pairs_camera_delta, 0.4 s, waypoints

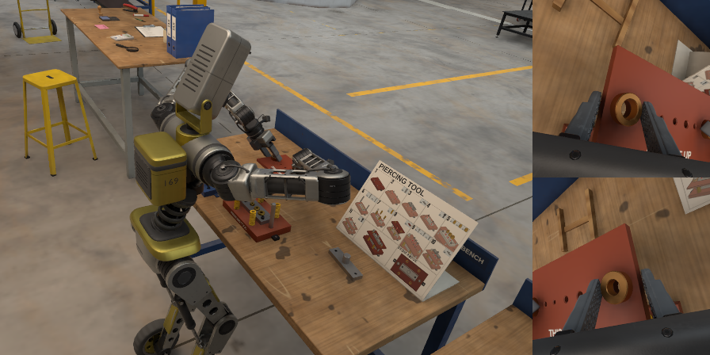R 147 26 1649, 13 40 91, 41 81 -41, 48. L 32 -76 1793, 54 74 41, 57 4 -82, 49. Base. Camera 1032, 10 -85 -51

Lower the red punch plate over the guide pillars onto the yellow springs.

R: position x=-9 y=-17 z=+3 rotation rx=+2.8 ry=-1.3 rz=-1.0 grip=-10 | L: position x=+7 y=-1 z=-17 rotation rx=-0.9 ry=+2.8 rz=-0.5 grip=-10 | base forward=-12 left=+0 turn_left=+0.0
